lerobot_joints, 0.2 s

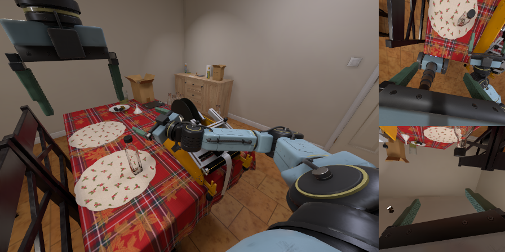R joints 41 64 -49 128 -11 -42 -119, 536 -245 316, 97 23 2, -21 93 -31, 110. L joints 134 -9 -108 54 -41 98 -120, 414 -80 462, 0 0 -100, 0 -100 0, 110. Torso joints 253. Camera 89 -60 550, 64 -58 -50, -67 -74 0
{"right_j1.pos": 40.8, "right_j2.pos": 63.9, "right_j3.pos": -49.0, "right_j4.pos": 127.7, "right_j5.pos": -11.2, "right_j6.pos": -42.4, "right_j7.pos": -119.0, "right_grip.pos": 100, "left_j1.pos": 134.4, "left_j2.pos": -8.8, "left_j3.pos": -107.5, "left_j4.pos": 54.4, "left_j5.pos": -41.0, "left_j6.pos": 98.3, "left_j7.pos": -120.2, "left_grip.pos": 100, "t1.pos": 252.6}

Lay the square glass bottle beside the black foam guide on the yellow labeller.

{"right_j1.pos": 42.8, "right_j2.pos": 59.2, "right_j3.pos": -52.5, "right_j4.pos": 129.3, "right_j5.pos": -9.8, "right_j6.pos": -52.2, "right_j7.pos": -114.9, "right_grip.pos": 100, "left_j1.pos": 134.4, "left_j2.pos": -8.8, "left_j3.pos": -107.5, "left_j4.pos": 54.4, "left_j5.pos": -41.0, "left_j6.pos": 98.3, "left_j7.pos": -120.2, "left_grip.pos": 100, "t1.pos": 252.3}
